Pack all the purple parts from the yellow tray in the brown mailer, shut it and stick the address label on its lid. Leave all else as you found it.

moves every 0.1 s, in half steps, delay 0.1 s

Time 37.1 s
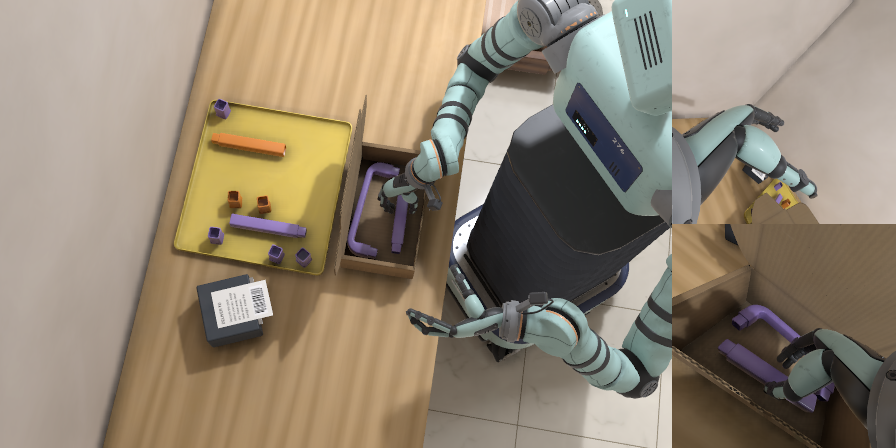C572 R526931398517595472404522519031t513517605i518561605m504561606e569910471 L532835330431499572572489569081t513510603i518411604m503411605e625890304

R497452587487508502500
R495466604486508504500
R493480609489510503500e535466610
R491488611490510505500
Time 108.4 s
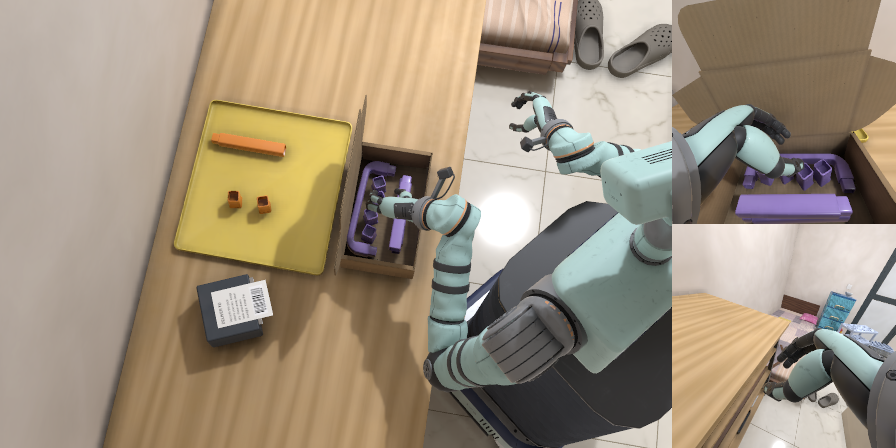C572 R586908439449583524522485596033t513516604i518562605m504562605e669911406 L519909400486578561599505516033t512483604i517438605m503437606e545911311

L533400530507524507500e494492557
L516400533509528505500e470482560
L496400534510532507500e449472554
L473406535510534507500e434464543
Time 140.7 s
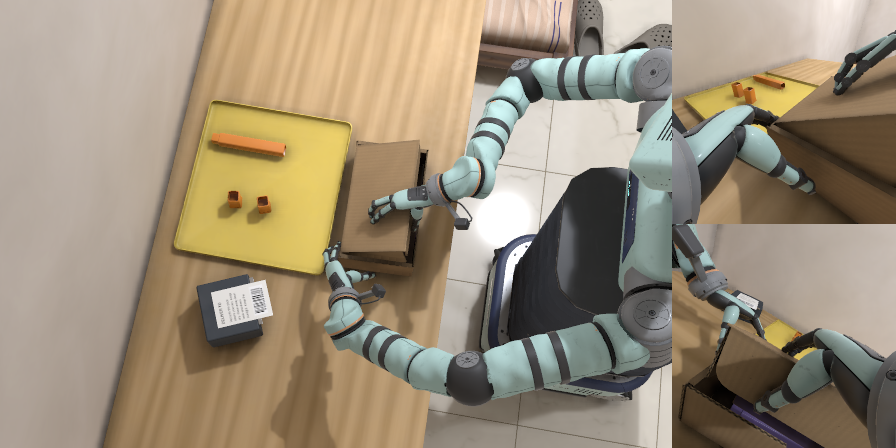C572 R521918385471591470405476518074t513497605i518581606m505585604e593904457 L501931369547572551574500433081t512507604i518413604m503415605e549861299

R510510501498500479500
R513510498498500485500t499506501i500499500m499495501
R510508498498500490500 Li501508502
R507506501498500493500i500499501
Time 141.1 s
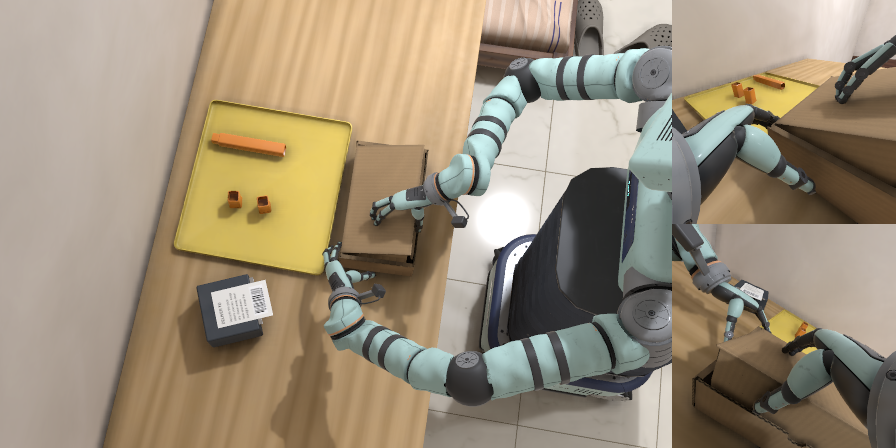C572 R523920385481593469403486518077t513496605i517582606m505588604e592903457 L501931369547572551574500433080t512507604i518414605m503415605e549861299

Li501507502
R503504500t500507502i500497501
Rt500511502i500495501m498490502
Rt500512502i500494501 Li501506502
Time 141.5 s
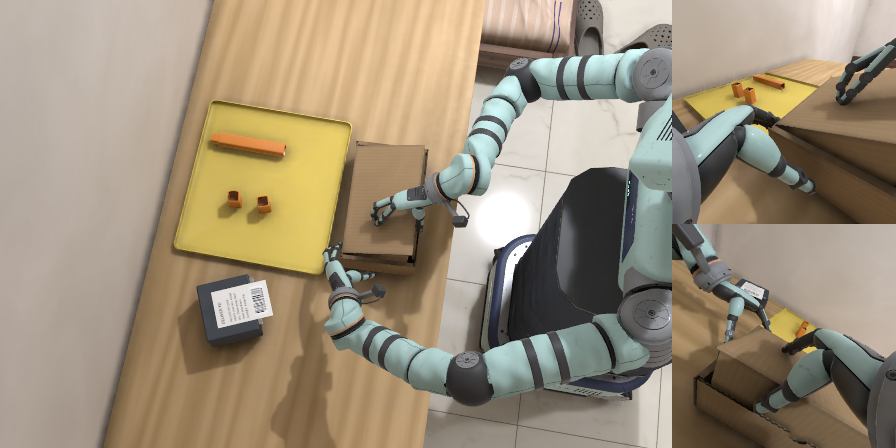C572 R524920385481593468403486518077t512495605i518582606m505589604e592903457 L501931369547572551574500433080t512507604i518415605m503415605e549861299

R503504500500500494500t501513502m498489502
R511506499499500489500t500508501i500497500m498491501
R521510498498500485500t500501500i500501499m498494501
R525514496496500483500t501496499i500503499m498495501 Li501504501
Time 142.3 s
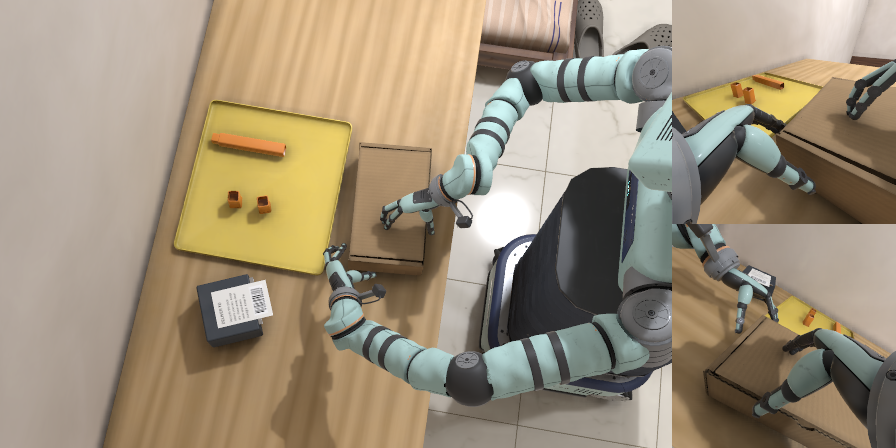C572 R529923384492594466402498518081t513493604i518585605m505590604e593905456 L501931369547572551574500432077t512507604i518420607m503415605e549861299

R506506500500500494500m498492502 Li500496499
Rm497491502
Rm497490502
Rm497489502
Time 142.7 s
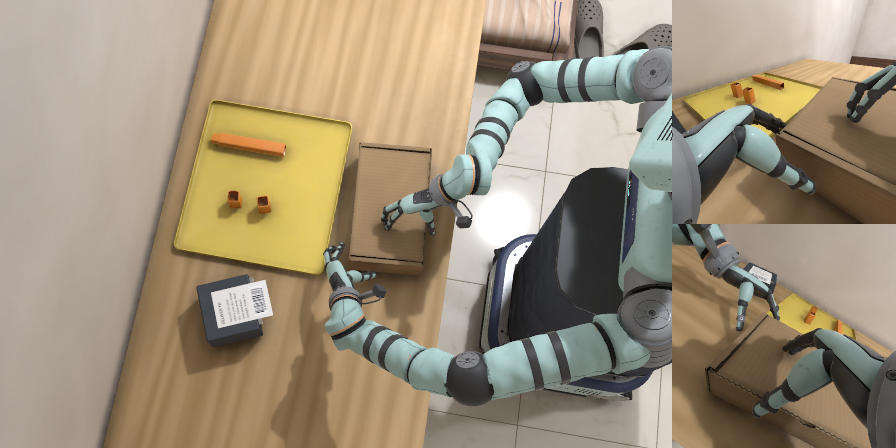C572 R530923384493594466402499518081t513493604i518585605m505590604e593905456 L501931369547572551574500432079t512507604i518416606m503415605e549861299

Rm497488502
R503504500t500503500i500497500m498491501 L500494500t500497500m500503500
R503496500t500505500i500494500m498492501 L491482489499498501500t500491500i500506500m500509500
R504486498t500505500m499493501 L482472478497496503500t500488500i500510500m500513500
R504474498t500504500i500495500m499494501 L476472476495488509500t500489500i500509499m500512500
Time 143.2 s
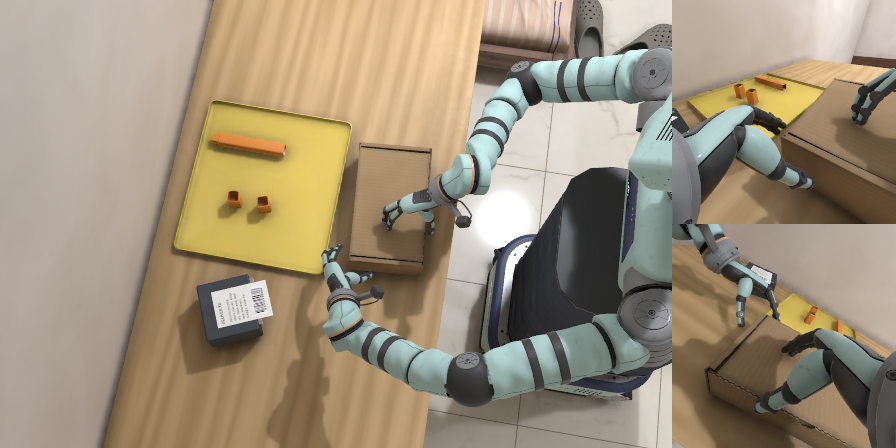C572 R530923384494594466402500518073t513497605i518580605m504585605e593905456 L499929367546572551574500433068t513501605i518419606m503421605e549860298

R503466500t500505500i500495500m500495500 L472478480491480516500t500489500i500509499m500512500
R504468501t500505500i500495500m500495500 L474486484487478518500t500488500i500511500m500512500
R503472503t500505500i500495500m500495500 L473488489485476519500t500489500i500512500m500505500
R500476508496502502500t500505500i500495500m500495500 L474492490487474520500t500497500i500505500m500505500
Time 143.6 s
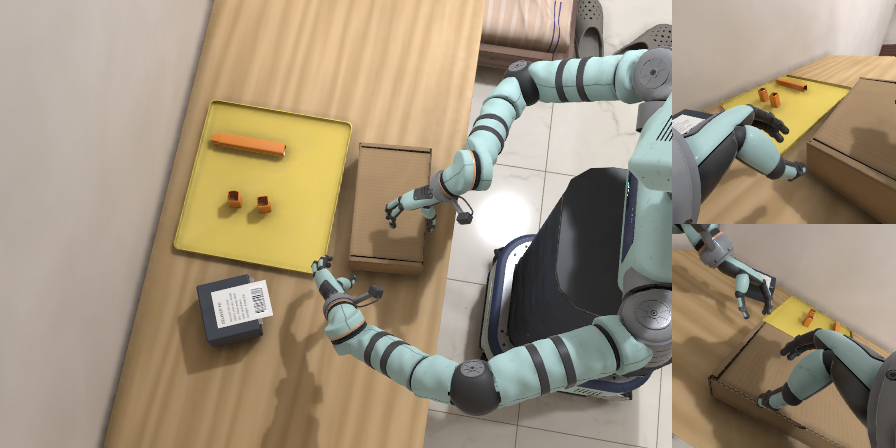C572 R530917384495594466402501518061t513503605i518574605m503579605e591903455 L492926363530581551583504445040t513487605i518433605m503436605e550854294

R498480514494504503500t500505500i500495500m500495500 L477494493487474520500t500497500i500505500
R498484523493504505500t500504500i500495500m500495500e505494521 L481496491487474520500m500502500
R496486531493504505500t500504500i500495500m500495500 L485496492487474520500t501489498i500508499m500503499
R495488541492504506500t500504500i500495500m500495500 L487496494487474520500t500498500i500502500m500501500
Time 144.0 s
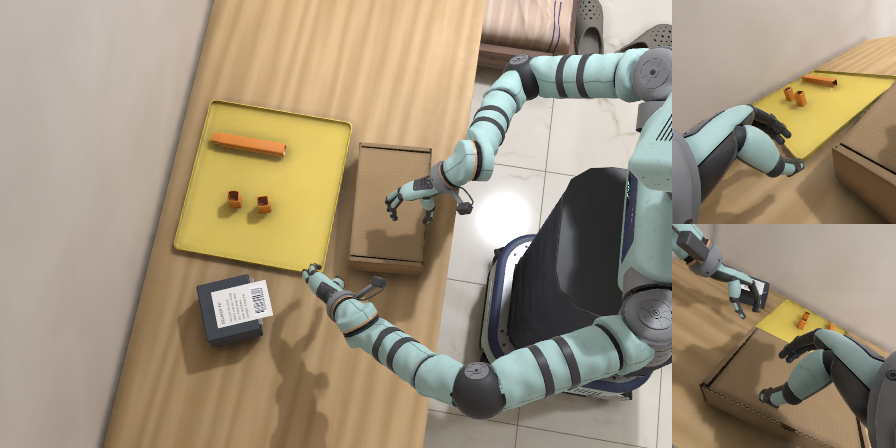C572 R529913388492592462402500521050t513508605i518568605m503572605e592902458 L486926361507588546591513461031t513483605i518439605m503439605e551849292

R494492548490506505500t500504500i500495500m500495500 L488496495487474520500t500501500i500499500
R493492550490506505500t500504500i500495500m500495500 L489498498487474520500m500499501
R493494550489506503500t500504500i500495500m500495500 L487498496487474520500
R494496551487504502500t500504500i500495500m500495500 L486498495487474520500t500501500
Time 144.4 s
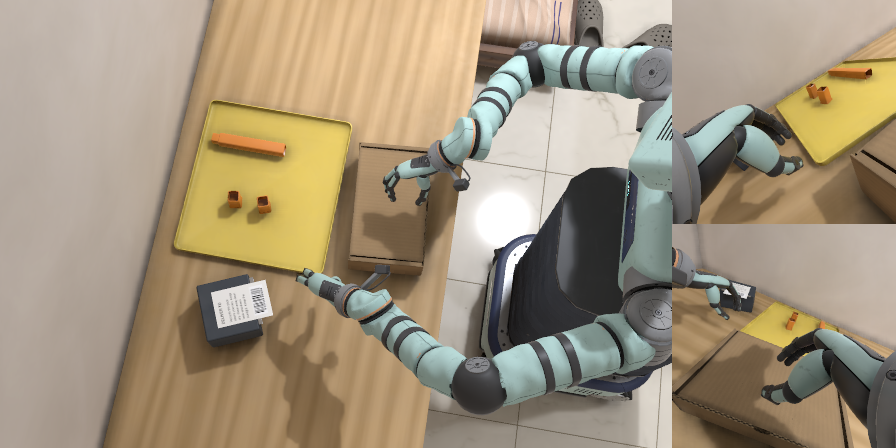C572 R527911398487589456403498525039t513513605i518562605m503566605e596902466 L482926359485592537594525478029t513481604i518440605m503439605e550847294

R496498553486504504500t500504500i500495500m500495500 L484498494487474520500e494516519
R498500552486506504500t500504500i500495500m500495500 L483498492485474519500
R501502552485508502500t500504500i500495500m500495500 L478496491485472519500
R501504552485508502500t500505500i500495500m500495500 L475496491485474519500
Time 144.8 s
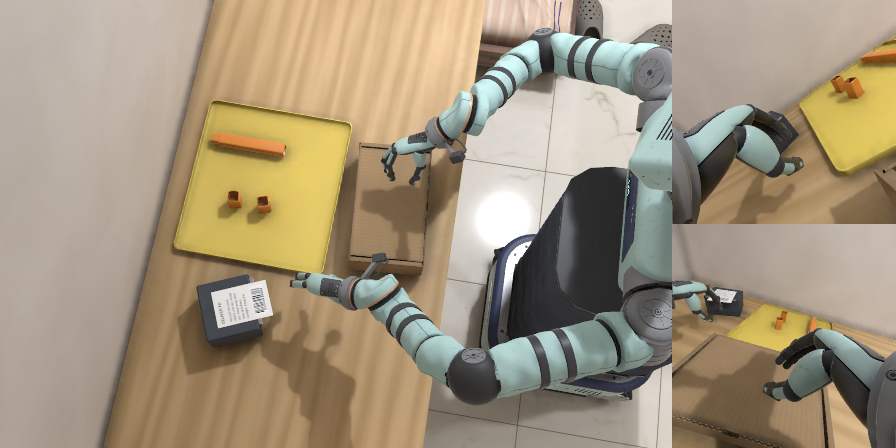C572 R526912409483583447404499529028t513517605i518556605m503560605e604903474 L477926357465591522593537494030t513482604i518440605m503439606e549848298

R500506551485508505500t500505500i500495500m500494500 L473498491485474519500
R501506550486508506500t500505500i500495500m500494500 L470498489487474520500
R502504545489506506500t499505500i500495500m500494500 L470496489487474520500
R502502537490506505500t499505500i500494500m500494500 L471496487487474520500
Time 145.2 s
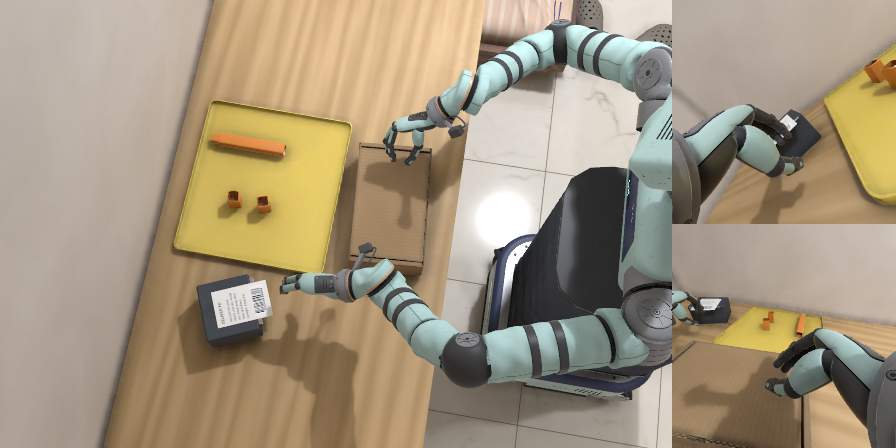C572 R525913419478577440406500534017t513522605i518550605m504554606e614905480 L471926355451587507587548506030t513482604i518440605m503439606e548853305

R502502531489504503500t500505500i500494500m500494500 L471498487488476519500e497534548
R501502525492502503500t500505500i500494500m500494500 L478498488489482515500
R501500517496502502500t500506500m500494500 L487496494492488512500
R502498507497502500500t500506500 L493496496496492507500
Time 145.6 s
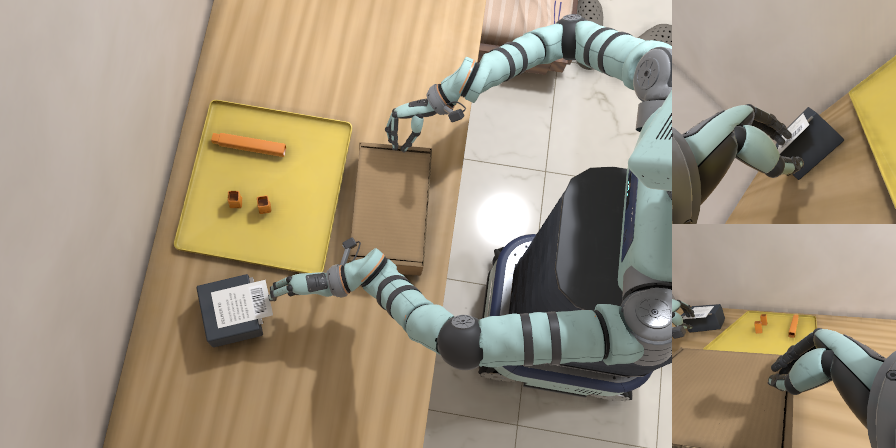C572 R525914427474571435407500537003t513529605i518543606m503546606e619906483 L464925351440579488578561516030t513482604i518440605m503439606e547859313

Rt500506500
Rm500499499
Rt501509497i499495498m500496498
Rt501504498i500499499m500498499
Rm500499500
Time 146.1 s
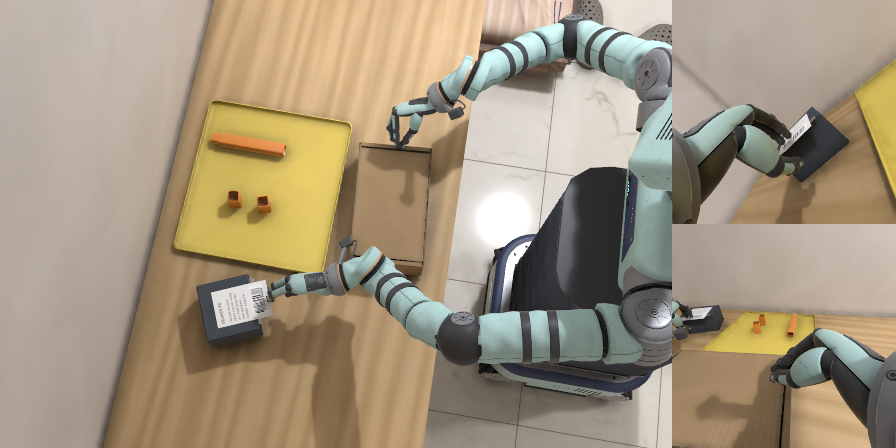C572 R525914428474570434407500537000t512534605i518541605m503541605e620906483 L463925351439578486576563517030t513482604i518440605m503439606e547861315

R503496500t501504499i500499500
Rt501505499 L498496496
L483496495
L466498493
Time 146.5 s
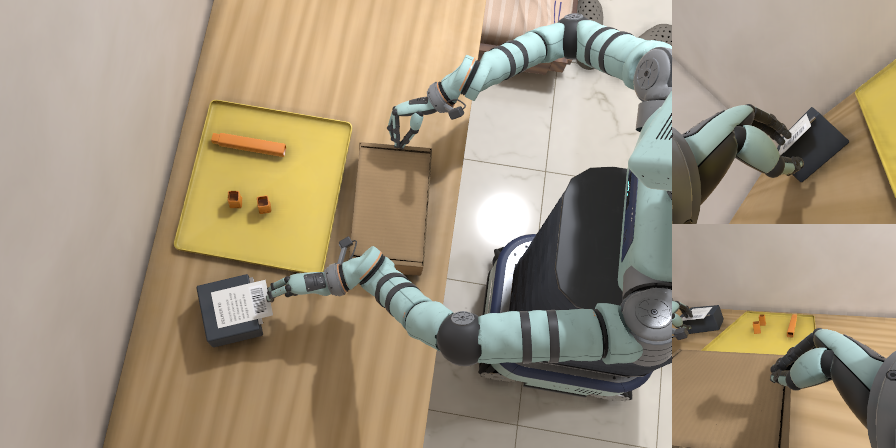C572 R525914428474570434407500537000t512533605i518541605m503541605e620906483 L462925351439578486576563517030t513482604i518440605m503439606e547861315

L464498492
L473496491
L484494494
L494494497
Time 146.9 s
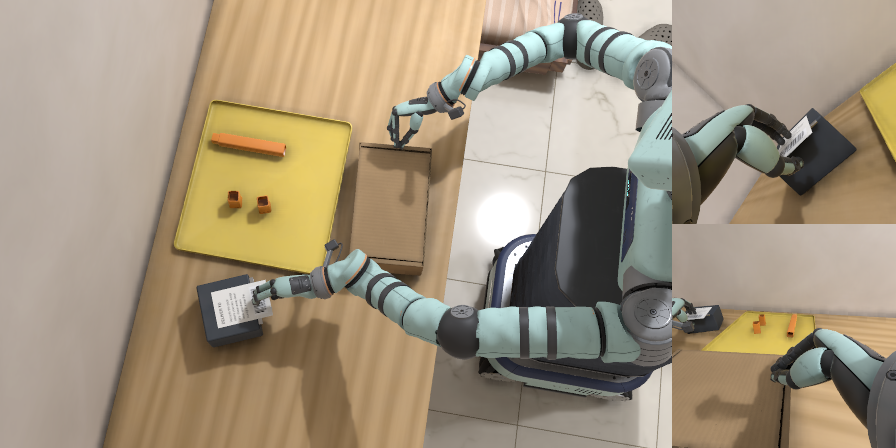C572 R525914428474571434407500537000t512534605i518542605m503541605e620906483 L455926350439578486576563517030t513482604i518440605m503439606e547865319

L500496497
hold
hold
hold
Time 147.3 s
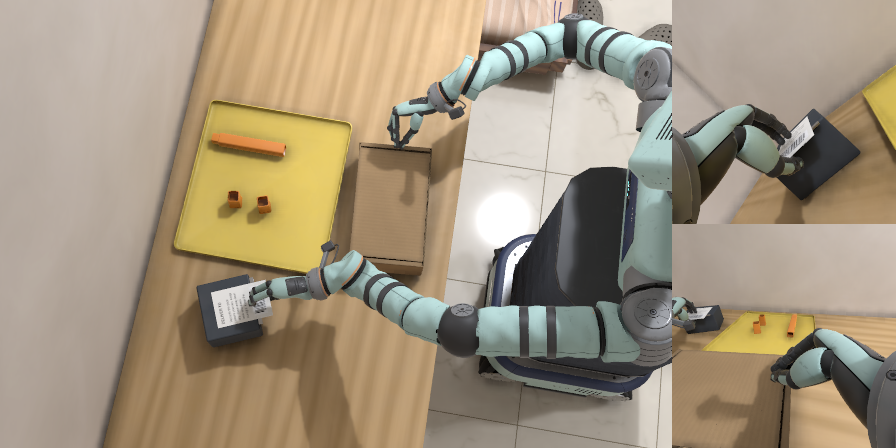C572 R525914428474570434407500537000t512534605i518542605m503541605e620906483 L454925349439578486576563517030t513482604i518440605m503439606e547865319

hold
hold
L504496498
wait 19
Rt501503498
hold
hold
Rt501504499i499497499 Lt500498500i500502500m500502500
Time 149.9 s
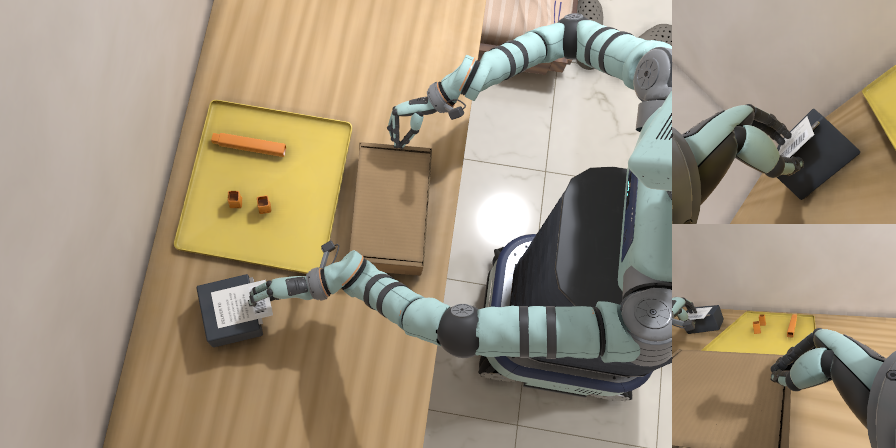C572 R525914428474570434407500537000t512534604i518541605m503541605e620906483 L454925349439578486576563517030t513482604i518440605m503439606e547865319

Lt500495500i500505500m500506500
hold
Rt501505499 Lt500496500i500505500m500506500
Rt501504499i500498499 Lt500496500i500505500m500506500
Lt500496500i500505500m500506500
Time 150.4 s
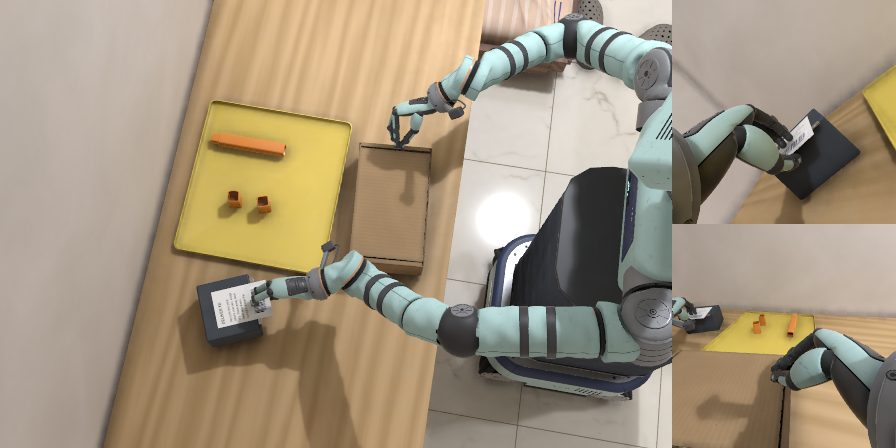C572 R525914428474570434407500537000t512534604i517541605m503541605e620906483 L454925349439578486576563517018t513477604i518445605m503446606e547865319

Lt500496500i500505500m500506499
Lt500496500i500505500m500506499
Lt500496500i500505500m500501500
Lt500501500i500506500
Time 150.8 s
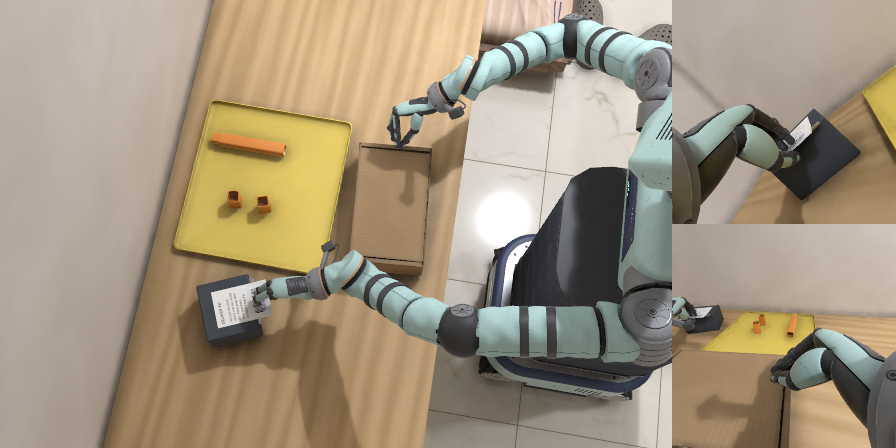C572 R525914428474570434407500537000t512533604i517540605m503541605e620906483 L454925349439578486576563517009t513473605i518452606m503451606e547865319

Ri501500500 Lt500499500i500504500m500502499
Rt501504499 Lt501489497i499507497m500505498
Lt502476490i499513493m501508496
Rt500503499i500501500 Lt503475490i499513493m501509496
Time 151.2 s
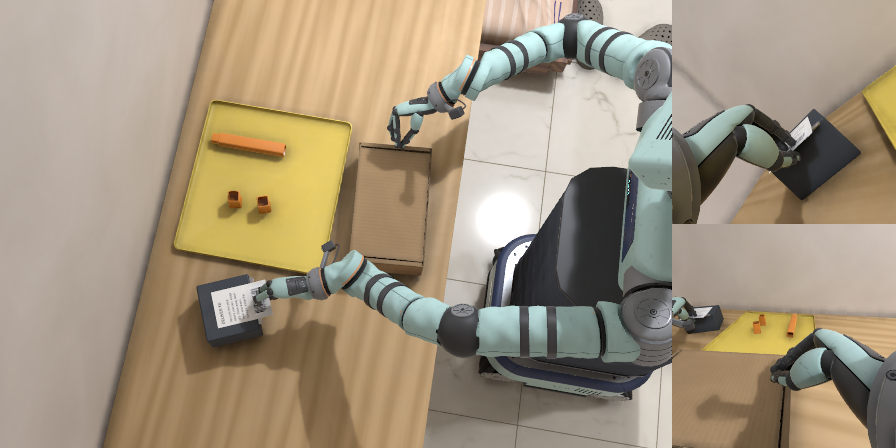C572 R525914428474570434407500537000t512533605i518540605m503541605e620906483 L454925349438578486576563517006t513472605i518454606m503452606e547865319

Lt502484493i499512494
L514494502t501490496i497514493m500510495
R499498499 L531482507t501489496i497515493e496472486
L546468509t501488495i499515493m500510495
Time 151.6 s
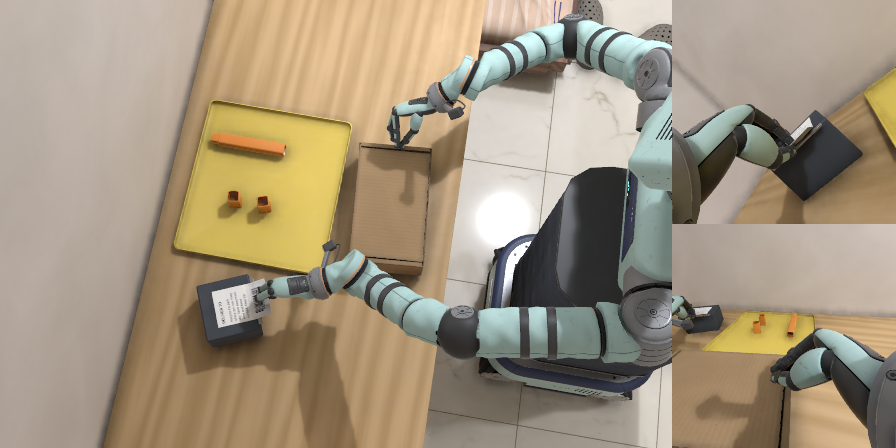C572 R525914428474571434407500537000t512533604i518540605m503541605e620906483 L455924349438577486576563517000t513465602i515455604m504454605e547864318

L550460507t502485493m500506497
L547460508t502482492i502512495m500504499
L543462509t502481491i501512494
L550456510i501514493m500504498e500466482
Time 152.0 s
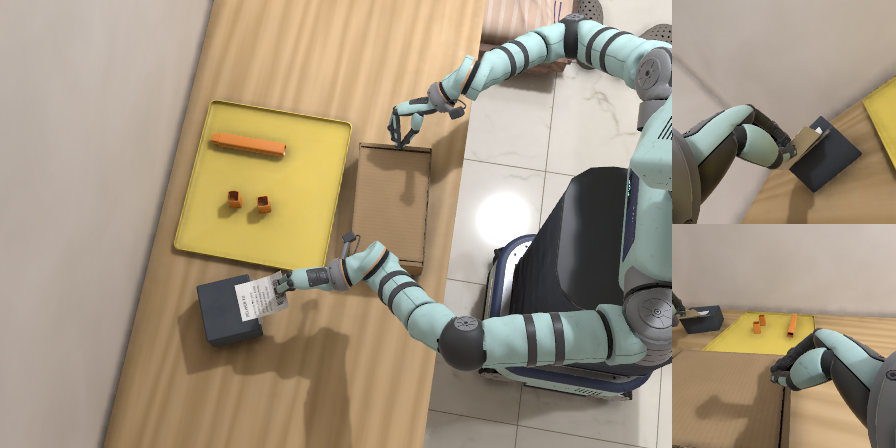C572 R525914428474570434407500537000t512533604i518540605m503541605e620906483 L466916352438578487576563517000t513466603i515458604m503458603e547855312

L560446511t502479490i501515493m500505498e502456483
L564442512500502500500t502478489i501516492m501506497
L564442512501504499500t502477488
L549446515501516496500t502476487i498516491m501507496
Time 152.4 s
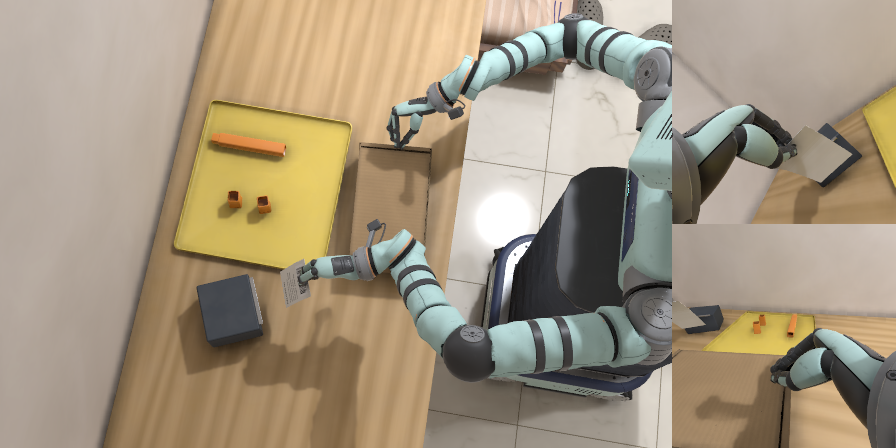C572 R525914428474570434407500537000t511533604i518540605m503541605e620906483 L478905355438578488576563516000t514465603i517458604m504458604e548846307

L531450517500528494500
L521454519501534493500t502475487i498518491m500508496e517450467
L517452523504538493500
L514450526505538494500
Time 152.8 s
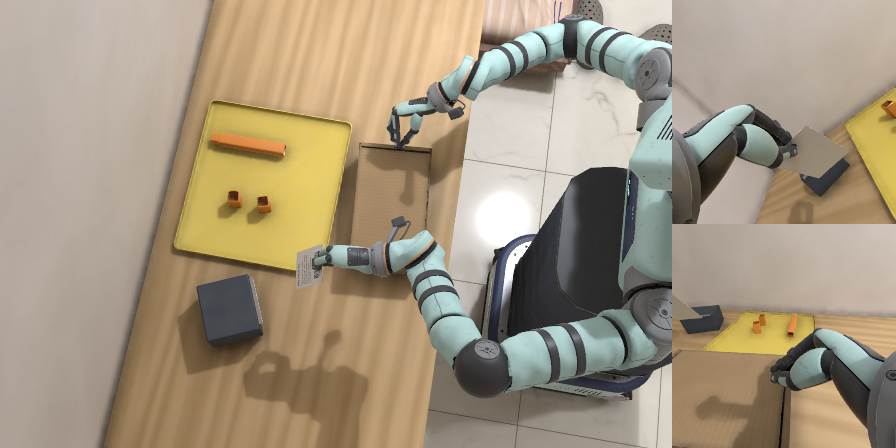C572 R525914428474570434407500537000t511533604i518540605m503541605e620906483 L485895360441581502581559499000t514465603i518458604m505458604e551836299

L513450528504538496500
L514454526506538497500
L513458525508538497500e516480477
L513466525510538498500
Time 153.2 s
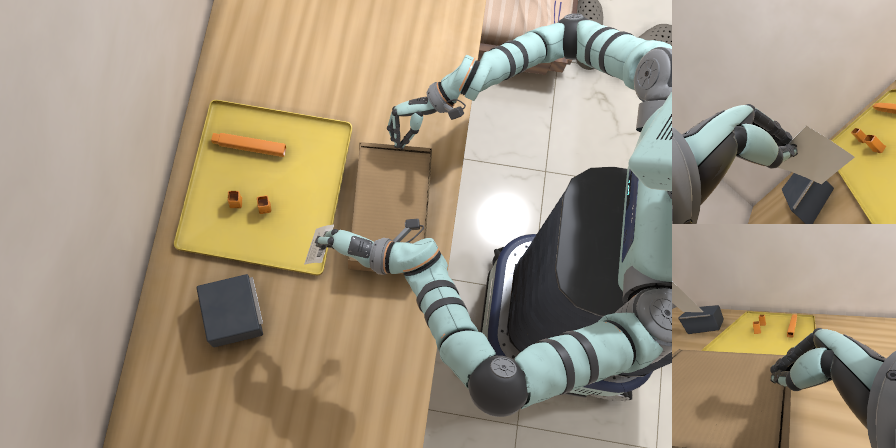C572 R525914428474570434407500537000t511533604i518540605m503541605e620906483 L488885367446582521579557479000t514465603i518459605m506458604e555829292

L514472523510538501500
L515480519509538502500
L515486519509538502500
L516494518510538504500
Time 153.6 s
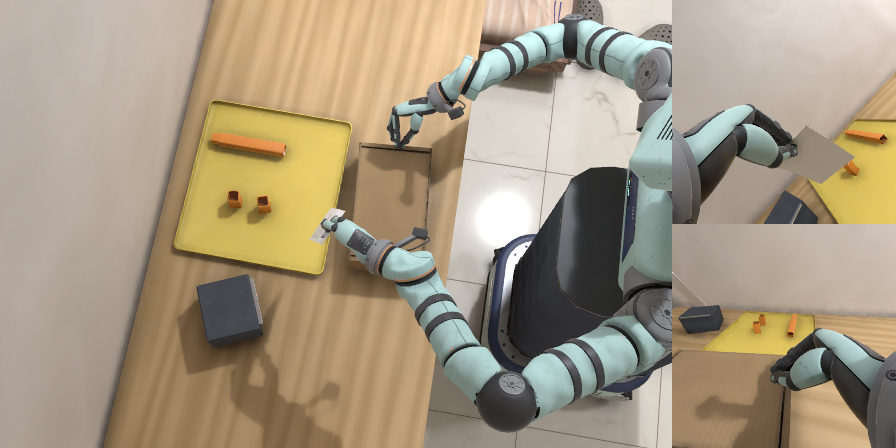C572 R525914428474570434407500537000t511533604i518540605m503541605e620906483 L491881373455580540570560461000t514465603i518459605m506458604e557829286

L518498519509538505500
L519502517507538504500
L521504519507538504500
L522508520507538507500
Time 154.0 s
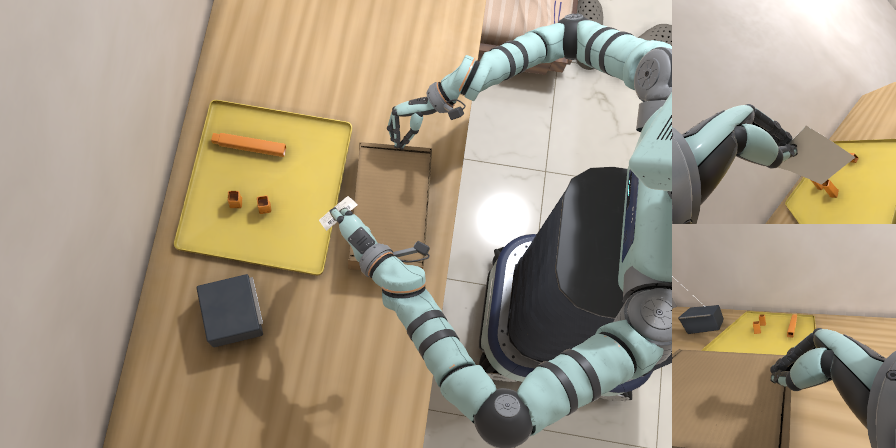C572 R525914428474571434407500537000t511533604i518540605m503541605e620906483 L495881378467576556555564446000t514465603i518459605m506458604e558839280

L522510520507538507500
L524512519509538505500
L526516519509536505500i498517490m498509495
L531520520510536507500
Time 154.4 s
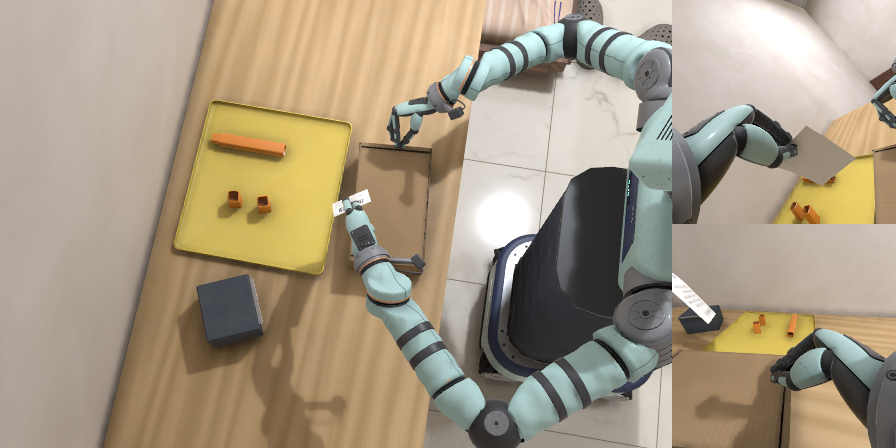C572 R525914428474571434407500537000t511533604i518540605m503541605e620906483 L500884383481572567535569436000t514465603i518459605m506458604e557859278

L535524521512536508500
L538528521513534509500t503474486m501506497e507586534
L544534523516534509500m502504498e509580538
L546540523519532509500
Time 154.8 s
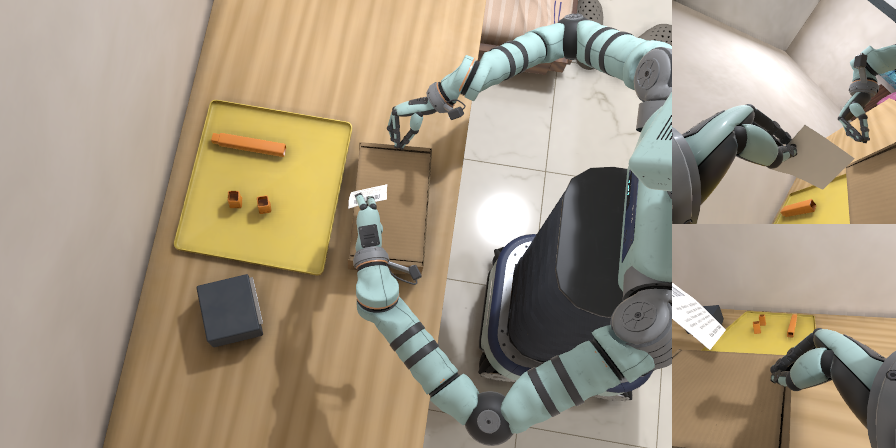C572 R525914428474571434407500537000t511533604i518540605m503541605e620906483 L507889387494566575516575435000t513465603i517458604m502458604e558878284

L549540523519528509500m502506497
L545536519516522509500
L535526512510516507500t502475487m500508496
L522514506506510503500
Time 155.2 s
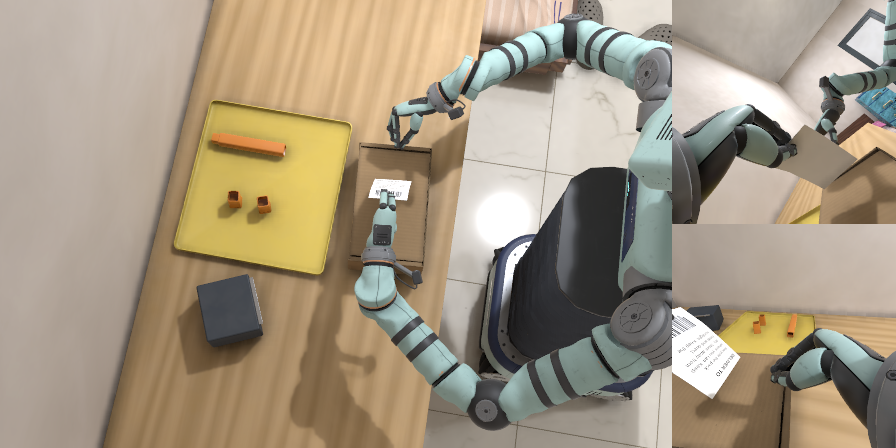C572 R525914428474571434407500537000t511533604i518540605m503541605e620906483 L518898392508554583496584446000t514465603i517458605m504457604e561891291

hold
L503500500500502500500
L503498500i499518489m502506496
hold
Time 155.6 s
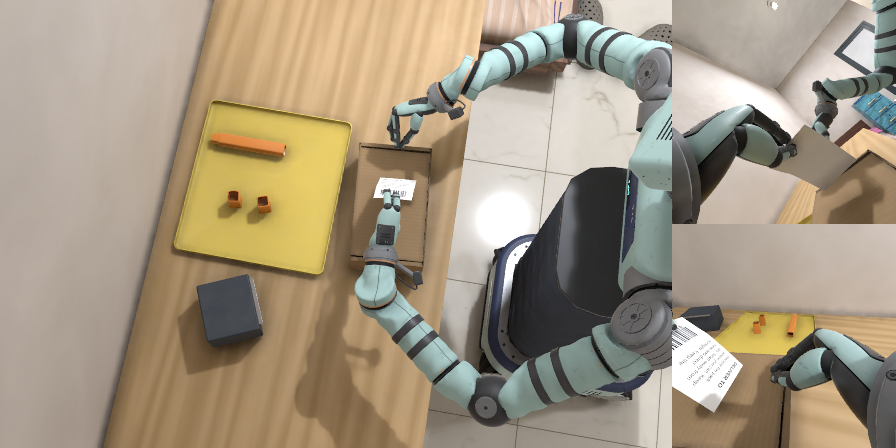C572 R525914428474571434407500537000t511533604i518540605m503541605e620906483 L520900393511553584494585447000t513465603i517458605m502458604e562893292

hold
hold
Lt501476487m500508496
hold
hold
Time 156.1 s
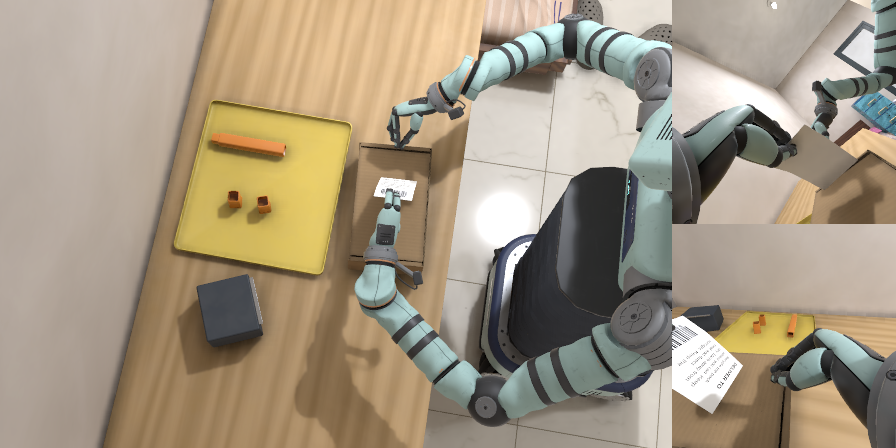C572 R525914428474570434407500537000t511533604i518540605m503541605e620906483 L520900393511553584494585447000t513465603i517458604m504457604e562893292

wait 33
Lt500476487i498518490m500509495
hold
R501498496 L503510500501494501500
R501498490 L503526500501490501500i498516492m498511493
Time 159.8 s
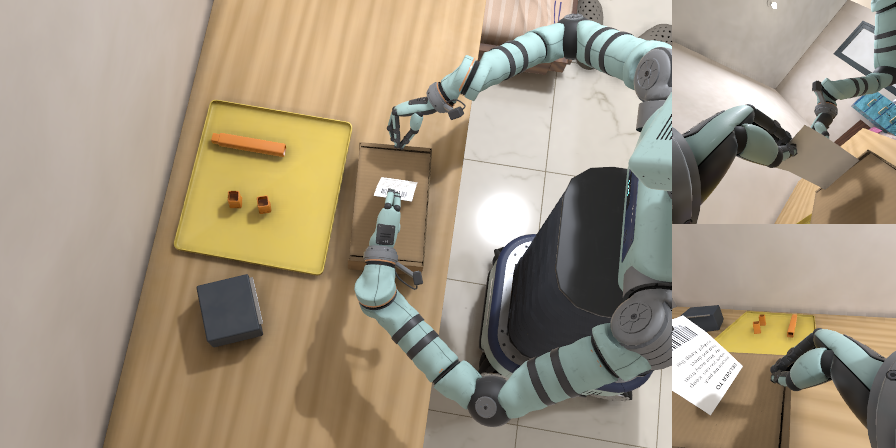C572 R525914428474570434407500537000t511533604i518540605m503541605e620906483 L520900393511553584494585447000t514465603i518458604m507458604e562893292

R501498484 L503532497500490500500i497515492m498512492
R499500483 L503532494500490500500i498516491m499511493
R499500483 L501532490500492500500m501507496
R501500484 L499530486m502505498
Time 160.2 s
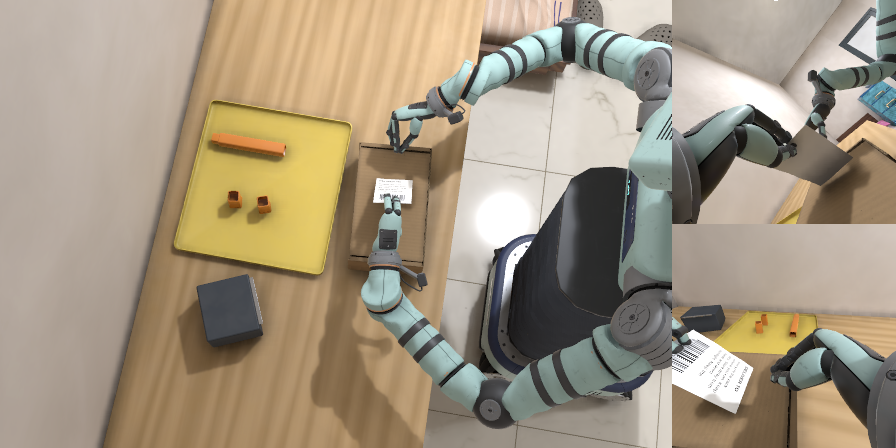C572 R524914425474571434407500537000t511533604i518540605m503541605e619907482 L520907393504553585498585447000t513465603i518458605m502458604e565898291

R499498486 L499530483i498518490m501505497
R499498489 L501530484m500508495
R501500490 L502528486
R501500490 L502526489i498517491m501508496
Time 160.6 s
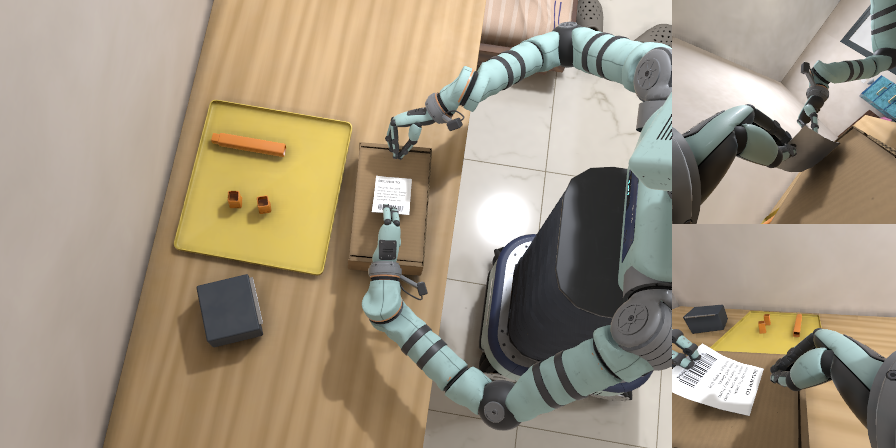C572 R524915422474571434407500537000t511533604i518540605m503541605e618908480 L520915389503553585498585447000t513465603i518458604m503457604e568901291

L501518493
L500508497
L501500499
hold
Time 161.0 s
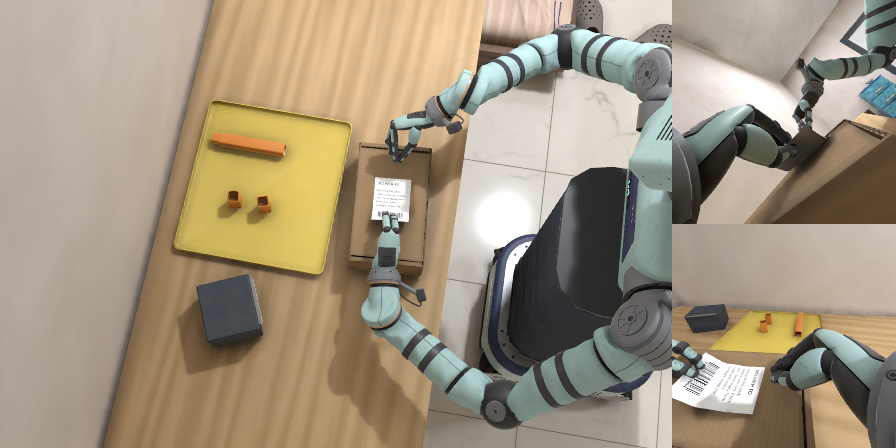C572 R524915421474571434407500537000t511533604i518540605m503541605e617909479 L519919388503553585498585447000t513465603i518458605m503457605e569903292

hold
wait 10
Rt501503498
hold
R503496497
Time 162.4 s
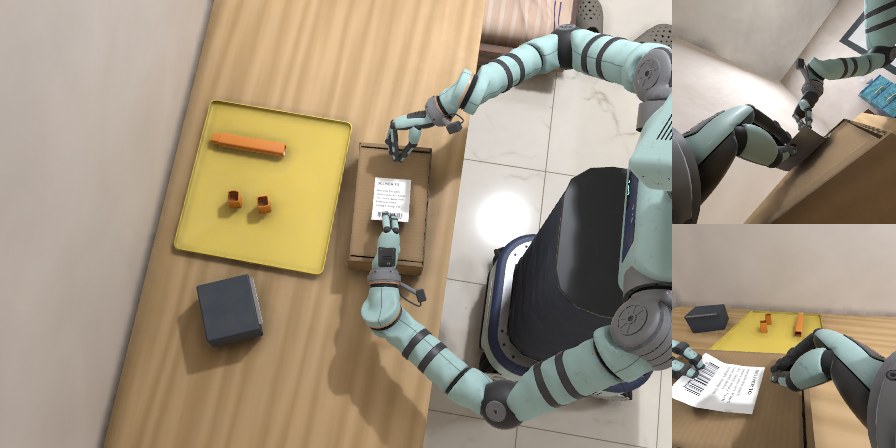C572 R524915421474571434407500537000t512533604i518540605m503541605e617909479 L519919388503553585498585447000t513465603i518458605m503457605e569903292

R499498480
R497502459
R494504446
R493506442
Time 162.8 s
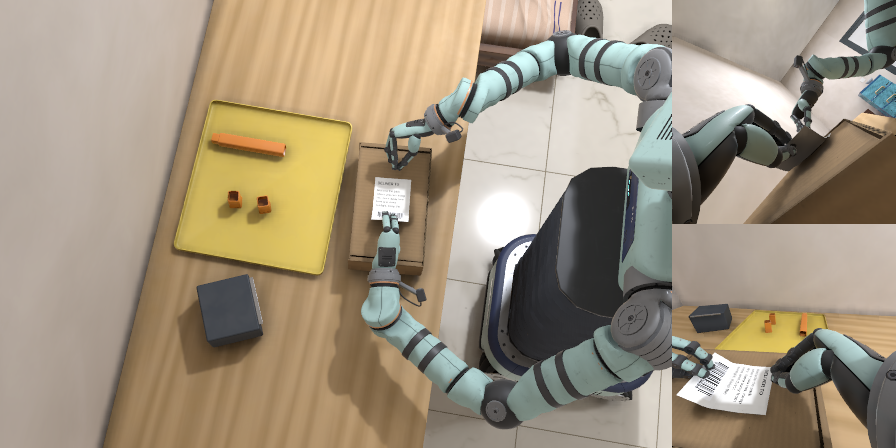C572 R523916415474571434407500537000t512533604i518540605m503541605e615910476 L519919388503553585498585447000t513465603i518458605m503457605e569903292

R493512454
R497520470
R501520484
R504518496
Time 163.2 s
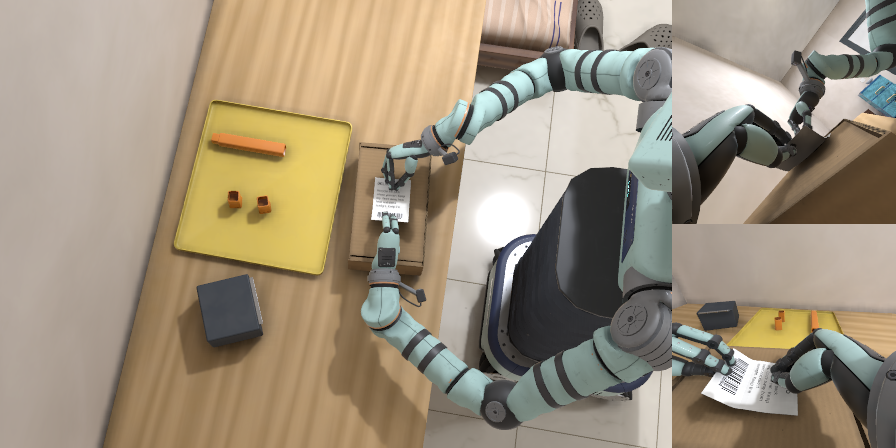C572 R521920406474571434407500537000t512533604i518540605m503541605e612913468 L519919388503553585498585447000t513465603i518458605m503457605e569903292

R503514500
R501512501
R501510501
R503510500
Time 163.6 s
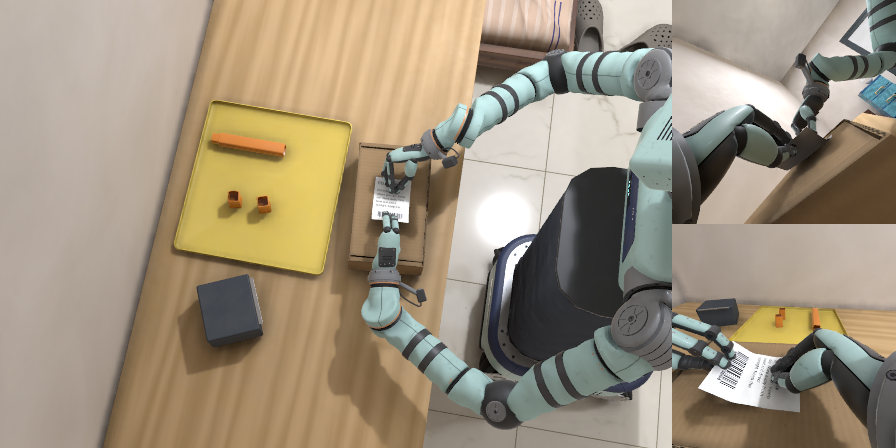C572 R521923406473570434407500537000t512532604i518540605m504540604e613915467 L520919388503553585498585447000t512465603i518458604m503457605e569903292

hold
Rm500501501
hold
hold
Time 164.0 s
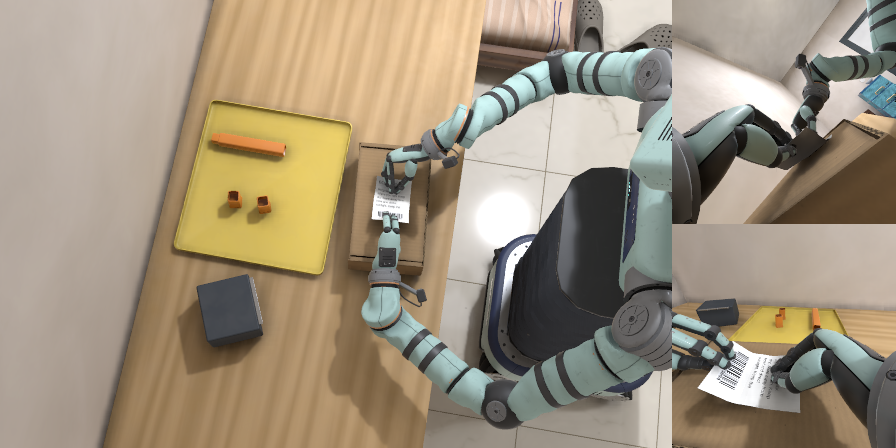C572 R521923406473570434407500537000t512532604i518540605m504539603e613915467 L520919388503553585498585447000t512465603i518458604m503457605e569903292

Lt500485494i499511495m501506497
Lt500497499i500502499m500501499
Lt500501500i500499500m500499500
Lt500501500i499498500m500498500
